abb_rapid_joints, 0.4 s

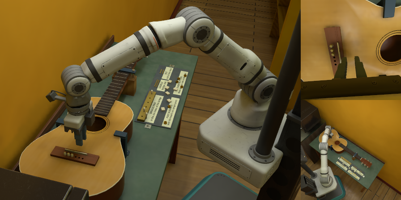R joints -65 44 70 0 67 37, 341 594 143, 0 0 -100, 47 -88 0, 18. Torso joints 429. Base. Camera -342 1083 940, 51 -61 -61, -74 -67 5
MoveAbsJ [-64.7,43.5,70.0,0.0,66.5,36.7], vmax, fine, tool0;
g_MoveTo 18.0;
Set_torso [428.8];
Set_base [0.0,0.0,0.0];

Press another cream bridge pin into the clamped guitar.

MoveAbsJ [-58.2,32.8,89.2,0.0,58.0,30.2], vmax, fine, tool0;
Set_base [0.3,0.0,0.0];
